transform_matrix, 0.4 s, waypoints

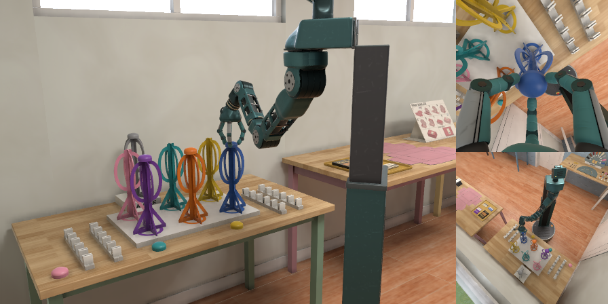R 465 -373 1049, 0 0 -100, -96 28 0, 51, tips 0 -33 152, 30 17 152, -30 17 152. Base. Camera -165 1317 1416, 35 -91 -22, -94 -35 -2
matrix: -0.277 -0.961 -0.001 0.465 -0.961 0.277 -0.003 -0.373 0.003 0.000 -1.000 1.049; gripper: 0.051; thumb: 0.000 -0.033 0.152; index: 0.030 0.017 0.152; middle: -0.030 0.017 0.152
base: 0.000 0.000 0.000

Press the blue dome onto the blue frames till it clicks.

matrix: -0.278 -0.961 -0.002 0.465 -0.961 0.278 -0.002 -0.373 0.003 0.002 -1.000 1.047; gripper: 0.074; thumb: 0.000 -0.045 0.152; index: 0.040 0.023 0.152; middle: -0.039 0.023 0.153
